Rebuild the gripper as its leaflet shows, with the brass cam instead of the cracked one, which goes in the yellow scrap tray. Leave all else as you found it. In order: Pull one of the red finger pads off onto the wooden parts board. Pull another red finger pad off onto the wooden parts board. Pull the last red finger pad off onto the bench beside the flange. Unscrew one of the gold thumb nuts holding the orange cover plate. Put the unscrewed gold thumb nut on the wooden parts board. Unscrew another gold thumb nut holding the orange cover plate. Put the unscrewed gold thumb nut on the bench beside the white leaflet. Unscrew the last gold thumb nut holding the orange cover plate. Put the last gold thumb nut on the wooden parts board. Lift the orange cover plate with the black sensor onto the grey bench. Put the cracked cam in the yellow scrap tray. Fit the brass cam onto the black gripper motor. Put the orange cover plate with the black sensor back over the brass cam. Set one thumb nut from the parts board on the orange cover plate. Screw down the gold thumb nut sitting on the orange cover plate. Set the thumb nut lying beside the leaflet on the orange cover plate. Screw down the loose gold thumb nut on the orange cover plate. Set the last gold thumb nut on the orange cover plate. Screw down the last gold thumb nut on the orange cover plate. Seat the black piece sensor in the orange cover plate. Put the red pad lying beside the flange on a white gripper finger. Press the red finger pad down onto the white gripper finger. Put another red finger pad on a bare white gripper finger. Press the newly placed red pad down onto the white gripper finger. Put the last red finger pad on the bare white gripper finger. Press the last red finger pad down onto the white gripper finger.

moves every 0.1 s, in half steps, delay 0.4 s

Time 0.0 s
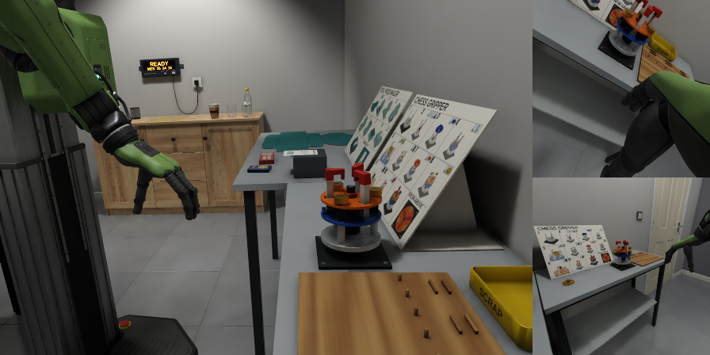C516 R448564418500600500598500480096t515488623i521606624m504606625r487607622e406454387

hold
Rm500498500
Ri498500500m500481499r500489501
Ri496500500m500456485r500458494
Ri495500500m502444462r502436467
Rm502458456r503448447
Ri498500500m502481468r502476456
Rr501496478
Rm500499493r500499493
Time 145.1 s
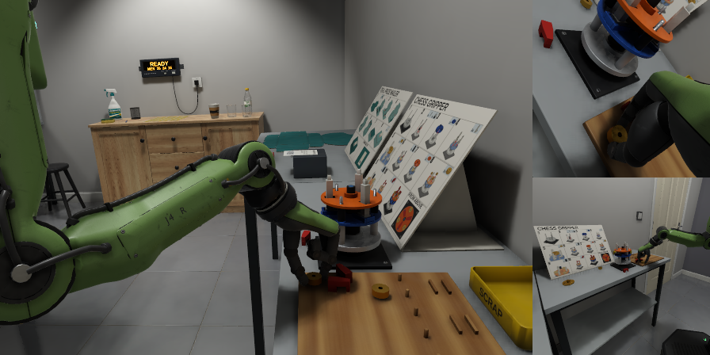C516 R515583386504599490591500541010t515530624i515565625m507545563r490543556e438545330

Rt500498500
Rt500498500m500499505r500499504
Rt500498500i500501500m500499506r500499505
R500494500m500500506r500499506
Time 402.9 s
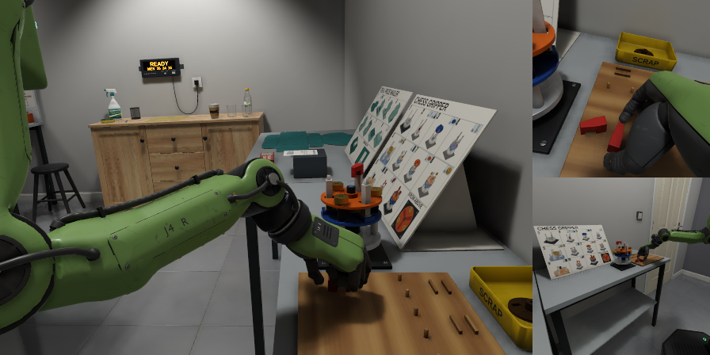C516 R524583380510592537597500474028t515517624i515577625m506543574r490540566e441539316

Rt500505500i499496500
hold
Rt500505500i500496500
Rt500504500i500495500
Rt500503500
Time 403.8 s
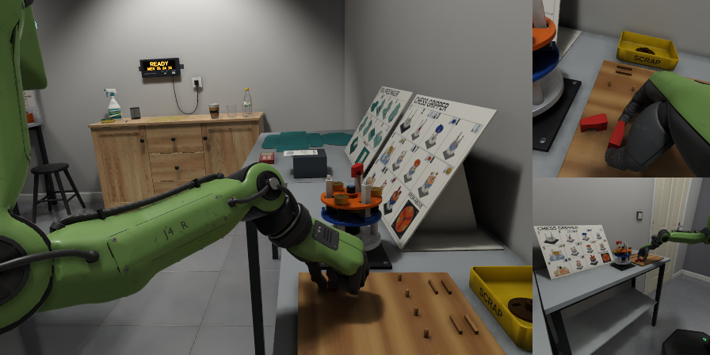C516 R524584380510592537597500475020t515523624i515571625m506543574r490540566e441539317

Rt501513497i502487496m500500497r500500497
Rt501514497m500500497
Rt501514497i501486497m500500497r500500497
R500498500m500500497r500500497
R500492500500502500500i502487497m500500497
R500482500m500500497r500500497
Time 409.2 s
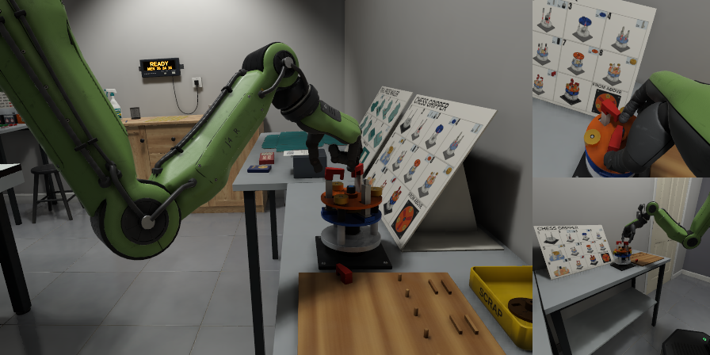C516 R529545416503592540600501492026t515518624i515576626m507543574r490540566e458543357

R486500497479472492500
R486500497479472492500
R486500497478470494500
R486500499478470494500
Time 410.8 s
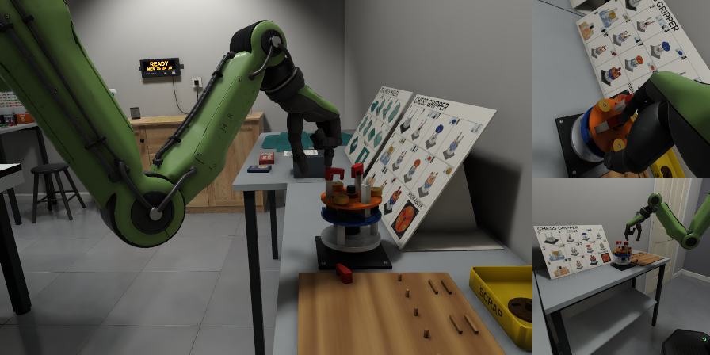C516 R520542412509599489579499562026t515518624i515576626m507543574r490540566e457543364

R500508500
R500510500
R498512498
R498516498
R498520498
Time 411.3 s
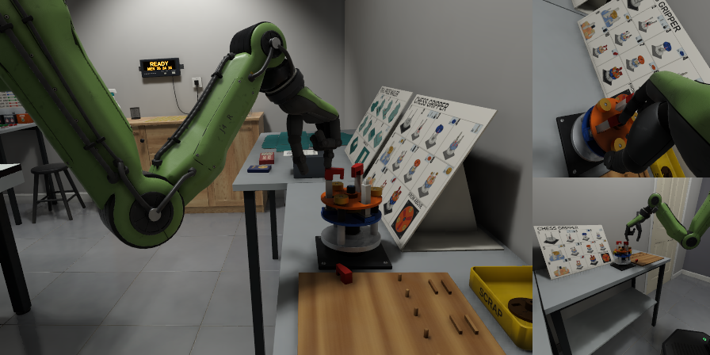C516 R520543411509599489579499561026t515518624i515576626m507543574r490540566e457543364

R498522498
R498524496
R498526496496500506500
hold
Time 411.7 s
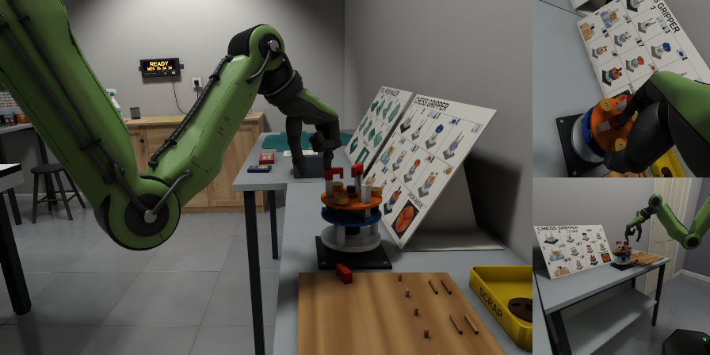C516 R520544412510599490579498561026t515518624i515576625m507543574r490540566e456543363

Ri501498500
hold
R498524496i501498501
R498524496
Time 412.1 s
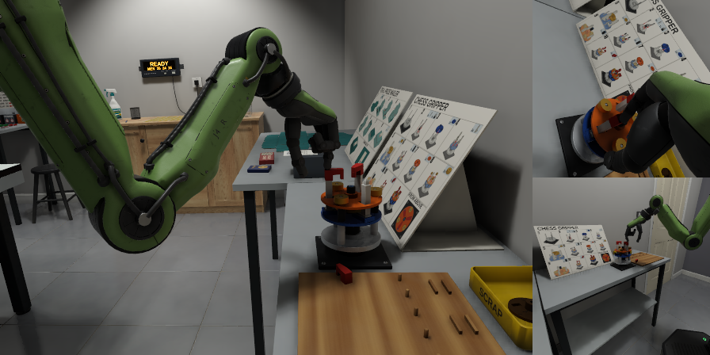C516 R519544411512599491579496562027t515518624i514577625m507543574r490540566e455544362

Ri502497501
R500524496
R502518498
R504510498i502496501
R504502500i502496501
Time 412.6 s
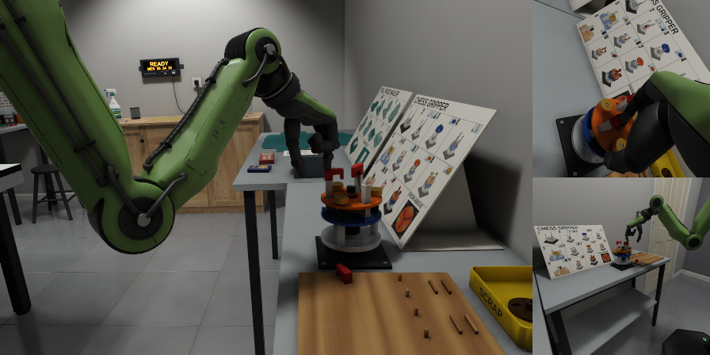C516 R519544411512599492579496562027t515518624i514577625m507543574r490540566e455544362

R502494500
R502482500
R502474494498504502500i500500499
R510494473500514500500i499502499
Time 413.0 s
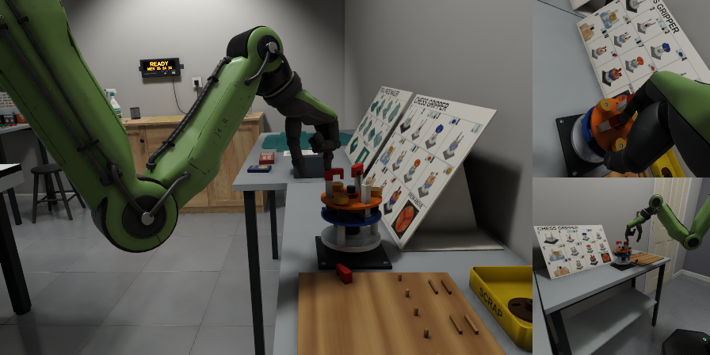C516 R520544411510599490579498561026t515518624i515575626m507543574r490540566e456543363

R518528447500526500500
R523556430500532500500
R528568424500534500500
R526578428502536502500
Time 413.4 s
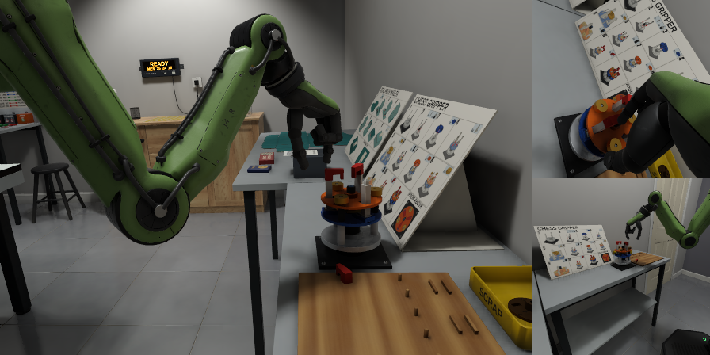C516 R520540410509599489580500560025t515518624i516573626m507543574r490540566e459542364

R523586438504532504500
R518592453502518500500
R513592467498500498500
R506576480498492498500
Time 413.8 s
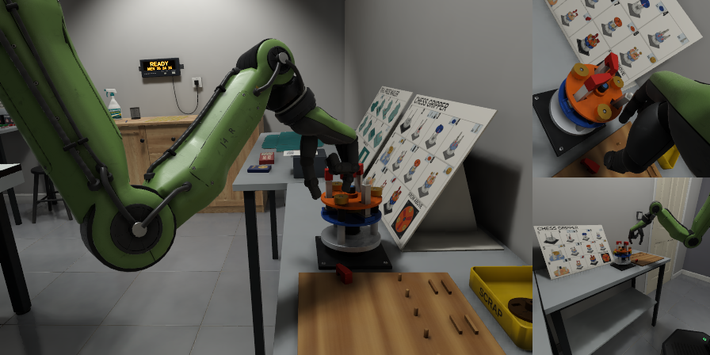C516 R526554394504599488593500536026t515518624i515575625m507543574r490540566e457543345

R501556492498492498500
R500530498
R500512500
hold
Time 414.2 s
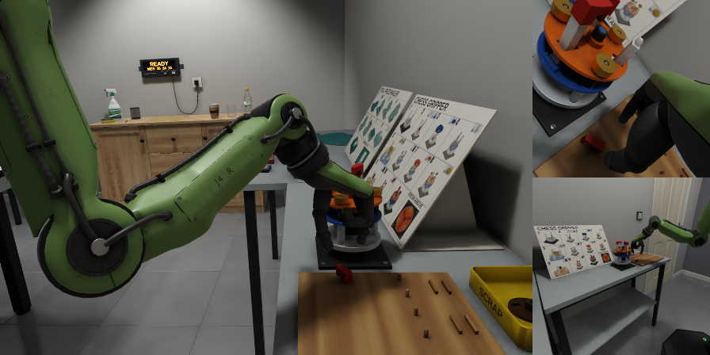C516 R528571387503599487595501531026t515518624i515575625m507543574r490540566e453543336

hold
R500510502500498500500t500505500i500496500
R500520502
R500526500500496500500t500505500i500496500
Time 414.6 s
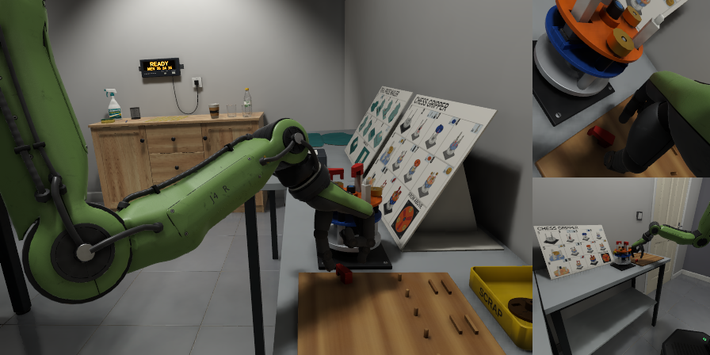C516 R528577386504599487594500533026t515518624i515575625m507543574r490540566e450543335

R500524500t500504500i500496500
R500518500t500504499i500496499
R500512500t500502500i500498500
R498506500500498500500t500503499i500497499
R498504500t501507499i501493499m500500498r500500498
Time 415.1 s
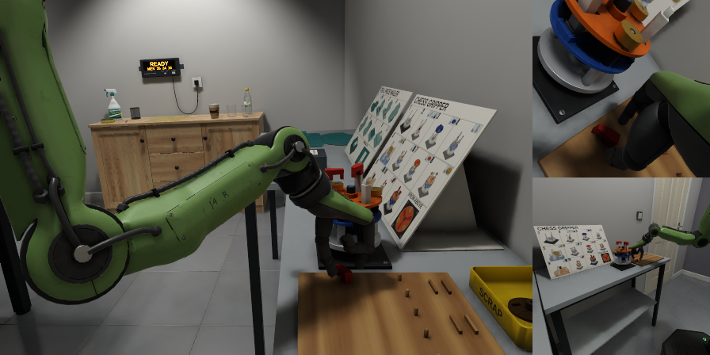C516 R528581387505599487594500535019t515523624i515571625m507543574r490540566e449544335

Rt500501500i500499500m499500500r499500500
R500500500t500505499i500496499m500500499r500500499
Rt499500501i499501501m500500502r500500501
Rt499502501i499499501
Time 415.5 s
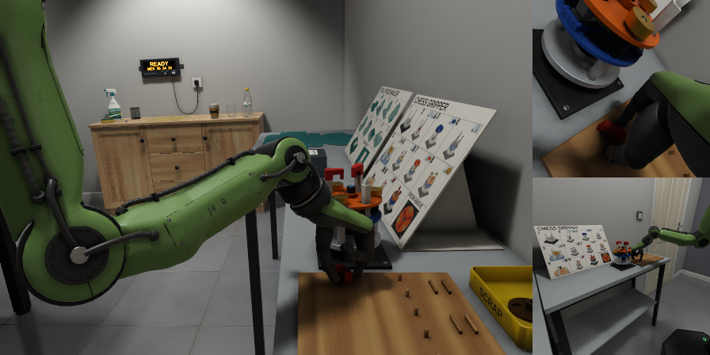C516 R528583387504599488593500536015t515526624i515569625m507543574r490540566e449544335

Rt500501501i500499501r500500501
Rt500504500i500496500
Rt500505500i500495500
Ri500496500
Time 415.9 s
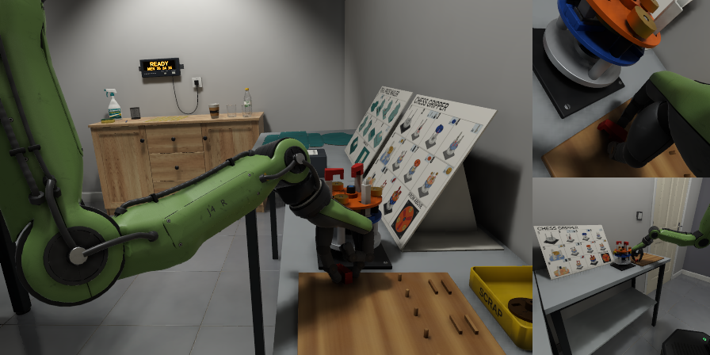C516 R528583387505599488593500536008t515530623i516564624m507543573r490540565e449544335

Rt500504500i500496500
Rt500502499i500498499
Rt501507498i501493498m500500498r500500499
Rt501512496i502488496m500500497r500500497
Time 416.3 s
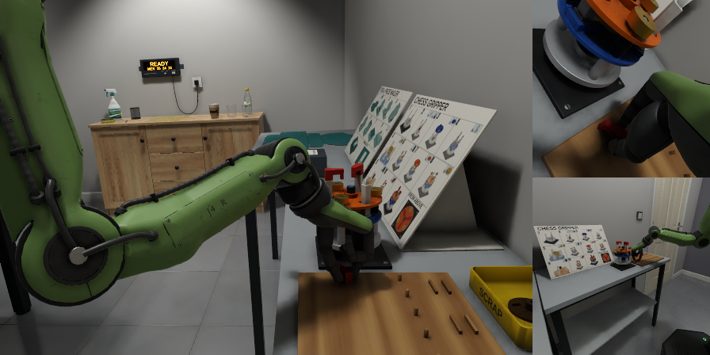C516 R528583387505599488593500536003t515534624i515562625m507543574r490540566e449544335

Rt501514495i502486495
Rm500500497r500500497
R500498500m500500497r500500497
R500492500500502500500t502513496m500500497
R500482500m500500497r500500497
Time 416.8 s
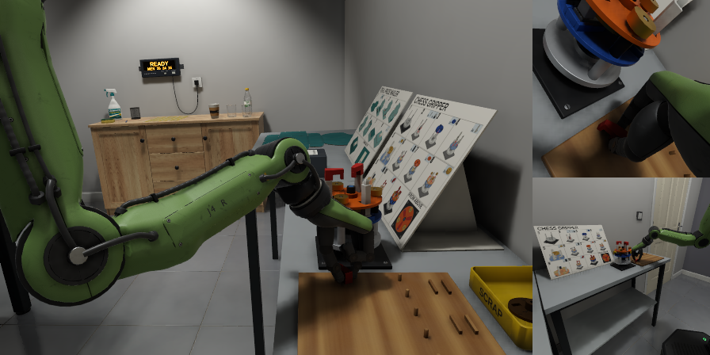C516 R528583387505599488593500536001t515535624i516560625m507543573r490540565e449544335

R500460500500506500500
R502434502500508500500m500500497r500501497
R505412508500512500500
R511398517502512502500m500500497r500501498
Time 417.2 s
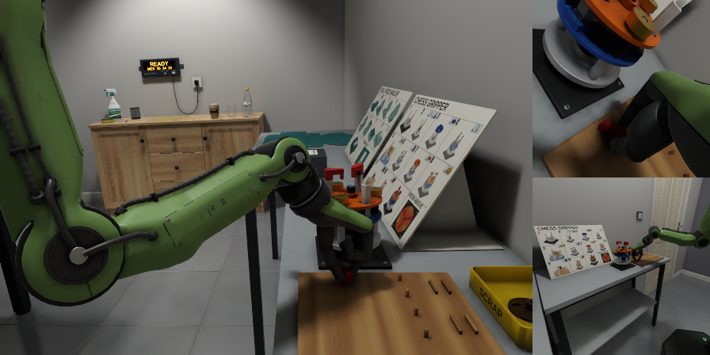C516 R528583387505599488593500536001t515536624i516559625m507543569r490540561e449544335

R520398532500504500500
R529406546498494500500m500501498r500501499
R535416561498486500500
R539428567498484500500
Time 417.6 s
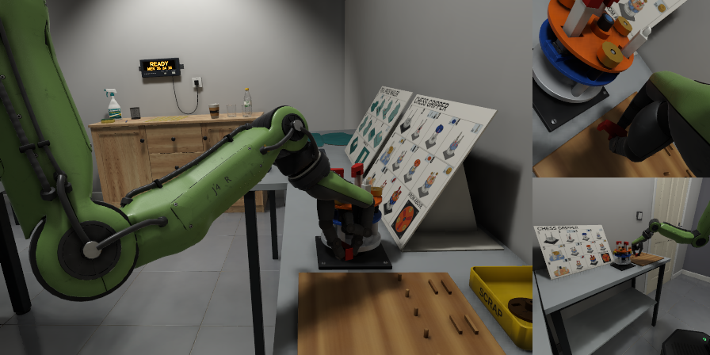C516 R529570387504599488595500530001t515536624i516559625m507544566r490541558e453543336

R537446563500484500500
R530468550500486500500
R518496527
R505516510500496500500
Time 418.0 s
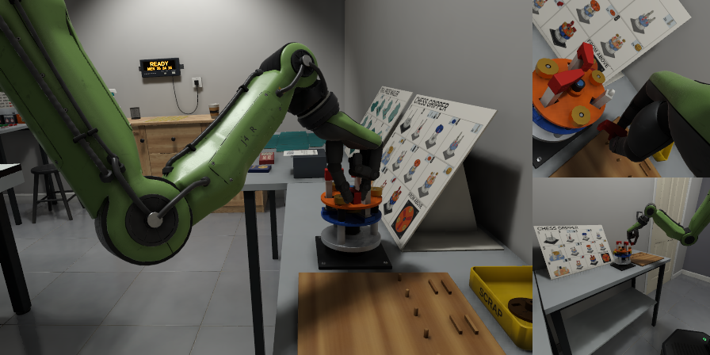C516 R535548398505599488594500534001t515536624i516559625m507544564r490542557e468539354

R500516502
hold
R500500500
hold
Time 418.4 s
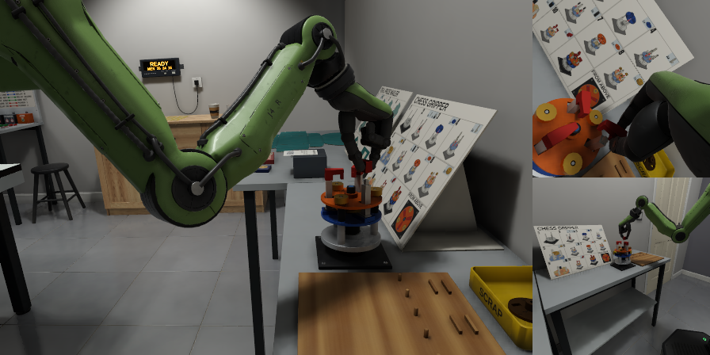C516 R541543407505599488591500541001t515536624i516559625m507545564r490542557e472536361

hold
R500502500
R498504500502502500500
R498506500
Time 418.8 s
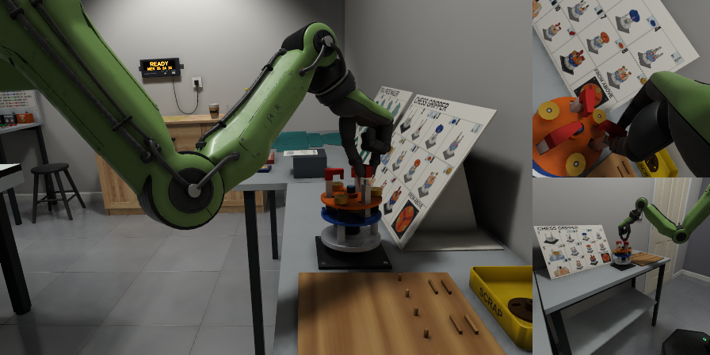C516 R541545407505599488591501542001t515536624i516559625m507545564r490542557e471536361

R500506500
R500508500
R500508500
R500508500
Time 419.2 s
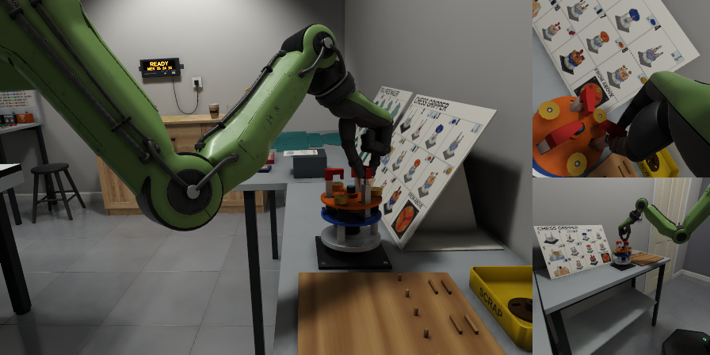C516 R541546407505599488591500541001t515536624i516559625m507545564r490542557e471537360

R500506500
R498506500500498500500
R498506500
hold
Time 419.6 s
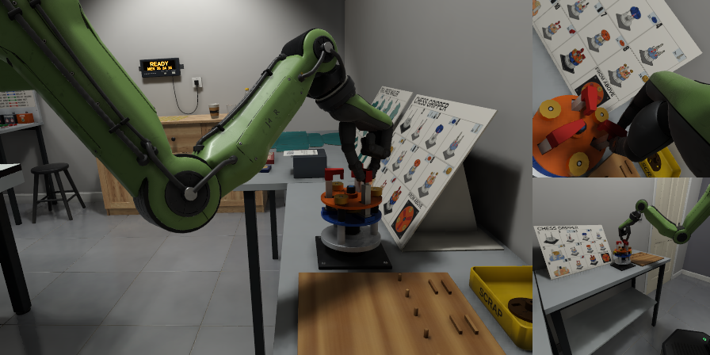C516 R541547407505599489591500541001t515536624i516559625m507545564r490542557e470537360

R500502500500500500500
hold
hold
Rt501507498i501494498
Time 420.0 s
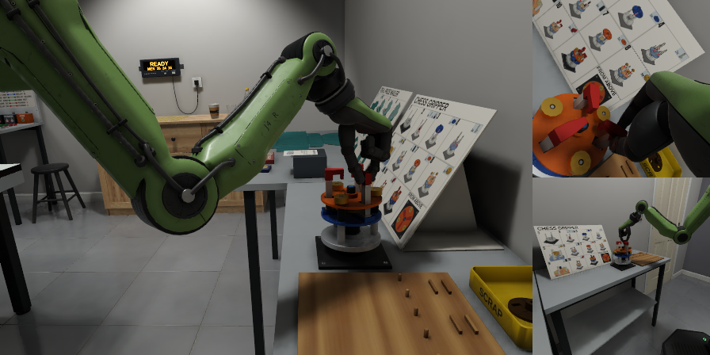C516 R541548407505599488591500542001t515536624i516559625m507545564r490542557e470538360

Rt500501500i500500501
Rt500498500i500501500
Rt500497500i500502500
Rt500496500i500503499
Rt500491500i499508500m500500502r500499502
Rt500487500i499512500m500499505r500499505
Rm500499504r500498506
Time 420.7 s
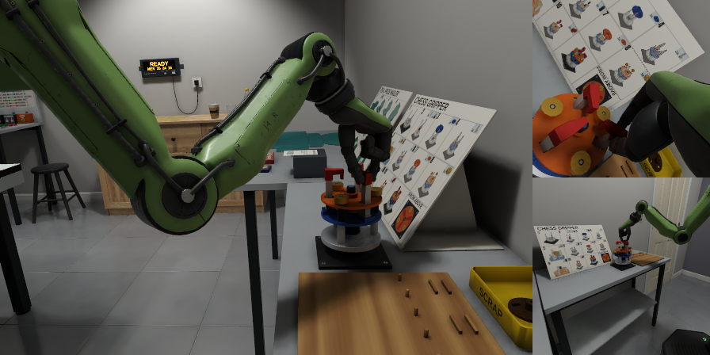C516 R540548407506599488591500542003t515535624i516561626m507544564r490542557e469538360

Rm499500506r500499506
Rm499500506r500499505
hold
hold
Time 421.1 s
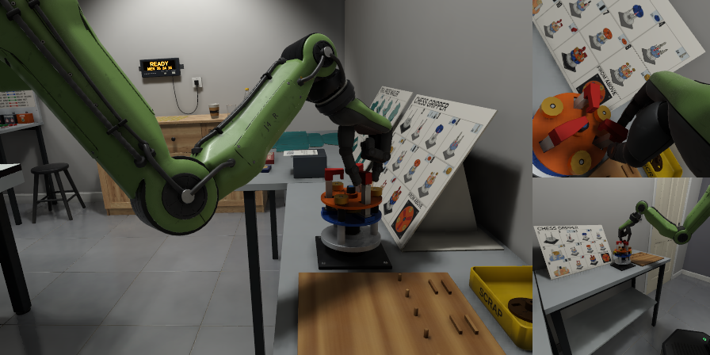C516 R541548407505599488591500542015t515526624i515568625m507544566r490541559e469538359

R500494500
R500484500m500500501
R500474500500502500500
R500472500
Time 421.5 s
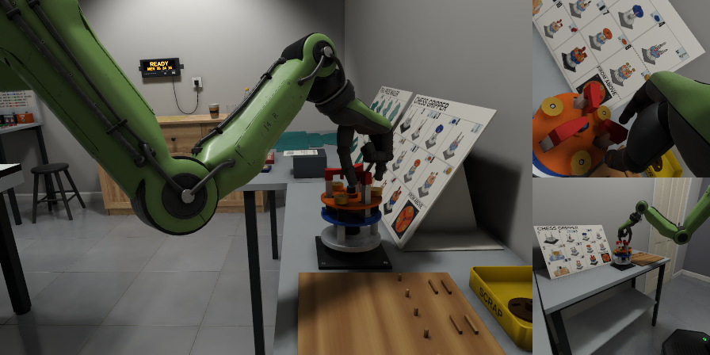C516 R541548407505599488591500542024t515520624i515574625m506543573r490540565e469538359

R492476497
R483484491
R473494486
R467500481498498500500
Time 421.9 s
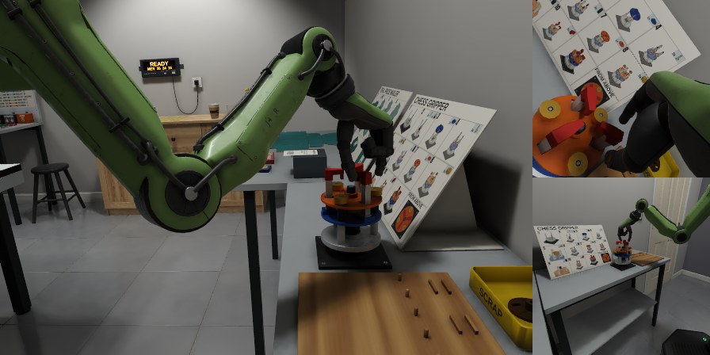C516 R541545407505599488591500541024t515519624i515574625m506543574r490540566e471537360

R471504486
R486502493
hold
hold
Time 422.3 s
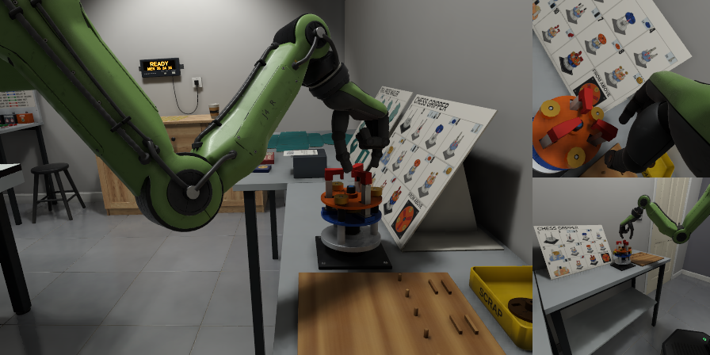C516 R537542405506599488591500541024t515519624i515574625m506543574r490540566e470537359

hold
R498504500
R498508500
R500510500
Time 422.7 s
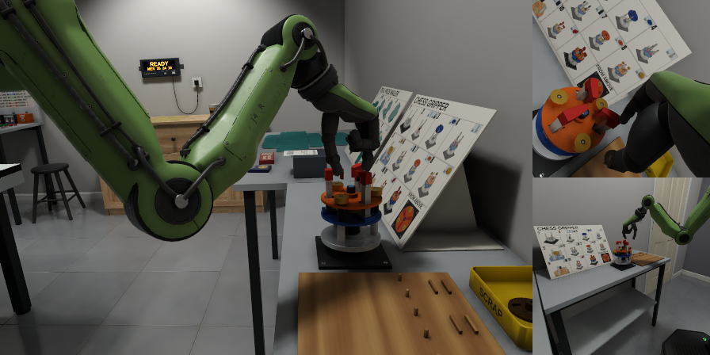C516 R534542403506599487591500541024t515519624i515574625m506543574r490540566e468538357

R500510500
R498512500
R498514498
R498518498
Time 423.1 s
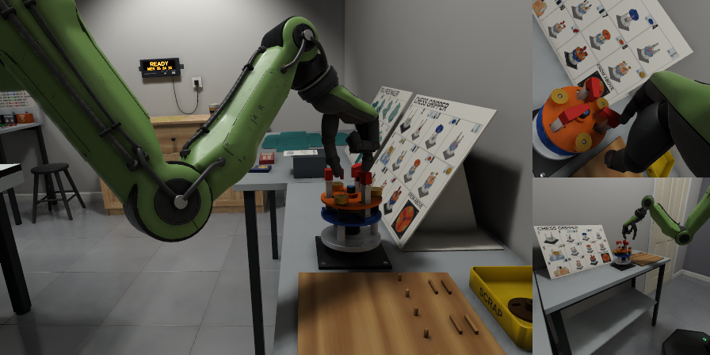C516 R534543403506599487591500542024t515519624i515574625m506543574r490540566e468539357

R498522498i501501501
R498524498
R498524498i501502501
R498526498
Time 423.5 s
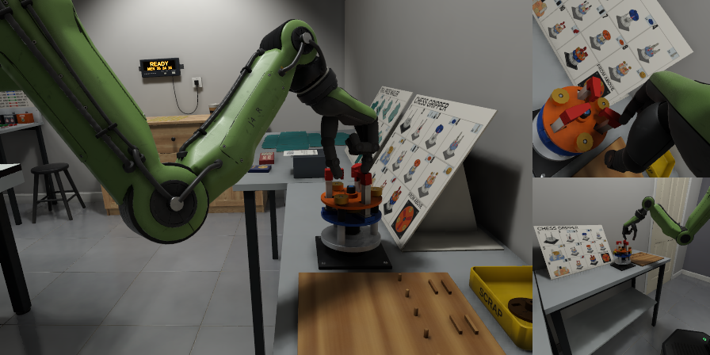C516 R534544403507599488591499542024t515519624i514574625m506543574r490540566e467539356

hold
Ri502501501
hold
hold
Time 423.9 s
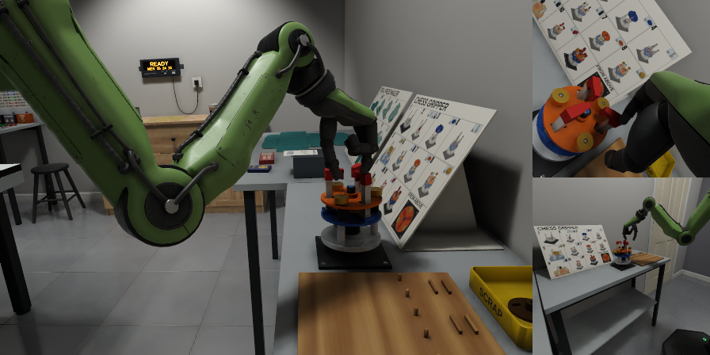C516 R533544403508599489591497542024t515519624i514574625m506543574r490540566e466539356

hold
R500526500
R502526500
R504526502i501501502
hold
R502526502i501503502
R502528502
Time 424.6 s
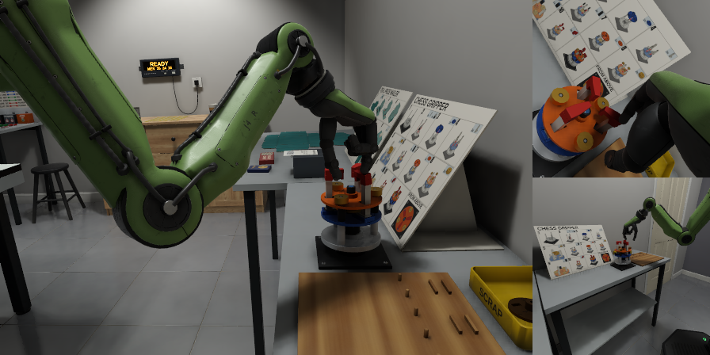C516 R533544403509599489591496542024t515519624i515574625m506543574r490540566e466540355

R504528502i502505501
hold
hold
Ri501506500
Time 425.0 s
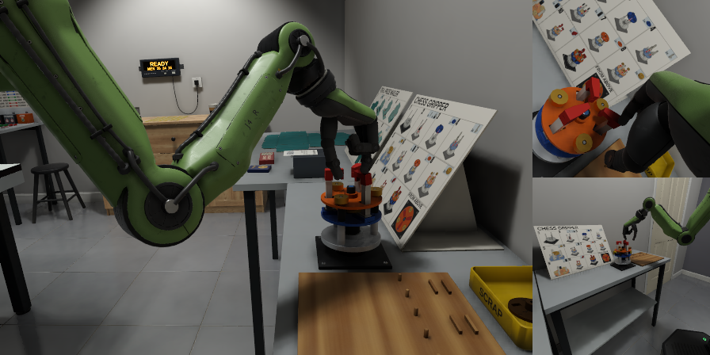C516 R534544403509599489591496542023t515519624i515572626m506543574r490540566e466539356

hold
R500526500t500497500i501509500
R498516500t500489500i502519500
R494508498t500481500i503530499
R496498500t500475500i504540495
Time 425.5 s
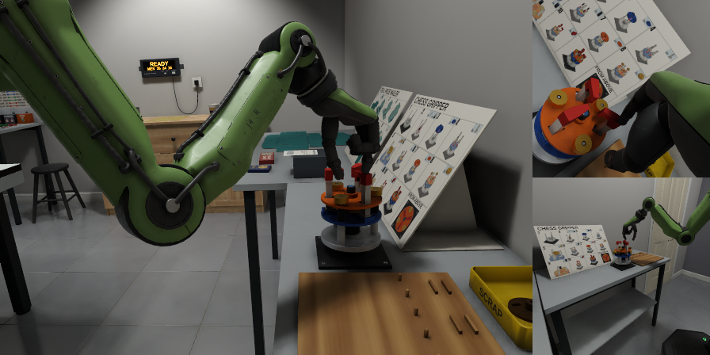C516 R534544403509599489591496542023t515519624i515572626m506543574r490540566e467539356

R498490500t501478499i504535491
R498474502i499508498
R494466498500502500500i496494503
R487458487504506494500i496489505
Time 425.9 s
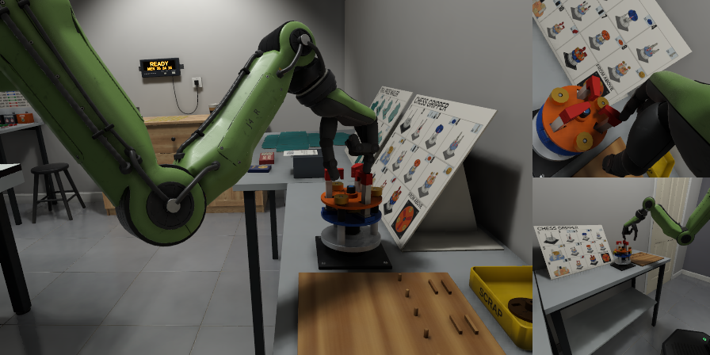C516 R533544403507599488591498542040t515510624i516586625m506543574r490540566e467539356

R478454472507508486500
R469456460509510483500
R463460455511510481500
R467470461509508483500
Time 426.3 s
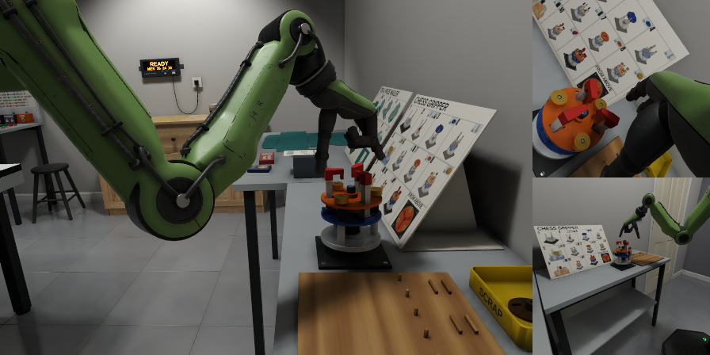C516 R532538402507599488591499540073t516488623i516610622m506543574r490540566e469538357

R476478472507506486500
R489490485
R496498496
R500500502500500500500
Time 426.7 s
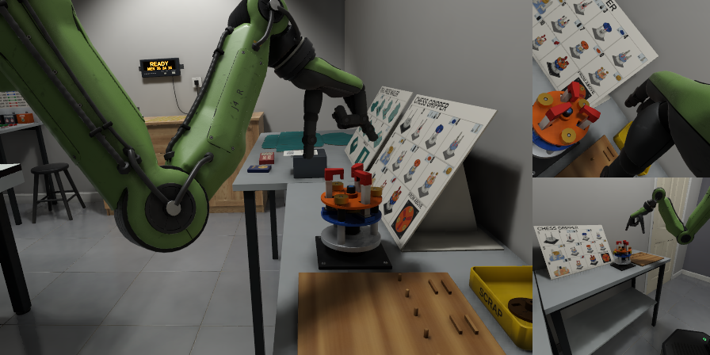C516 R526530394519598494593484534071t516488623i515606624m506543574r490540566e466539345

R500500502
hold
hold
hold
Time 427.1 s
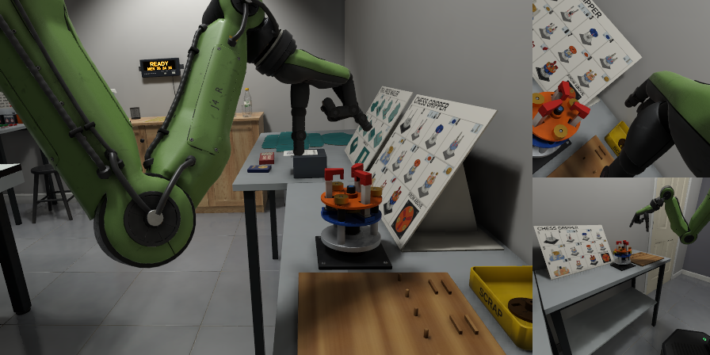C516 R524527391523597496593479531071t516488623i515606624m506543574r490540566e466539342

hold
hold
hold
hold
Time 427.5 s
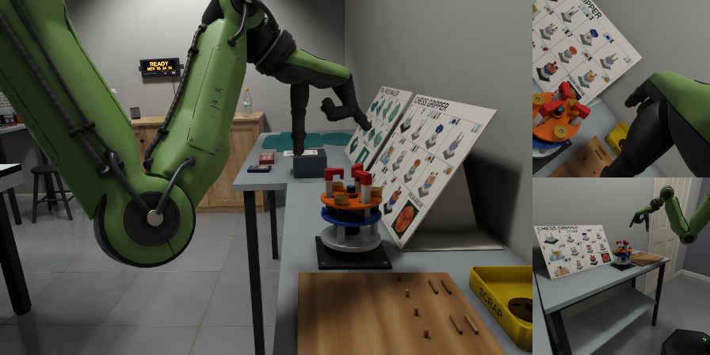C516 R524527392523597497593479531071t516488623i515606624m506543574r490540566e466539342

hold
hold
hold
hold
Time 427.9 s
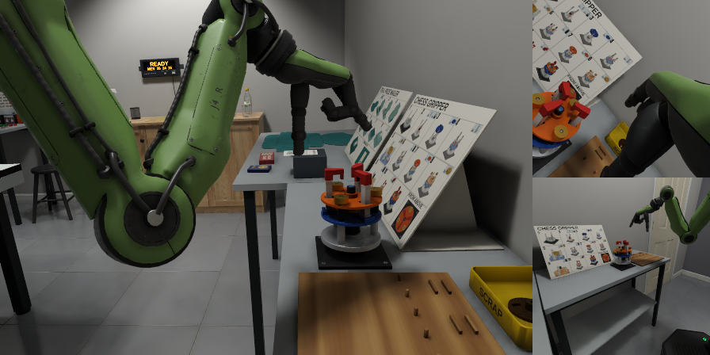C516 R524527392523597496593479531071t516488623i515606624m506543574r490540566e466539342

done
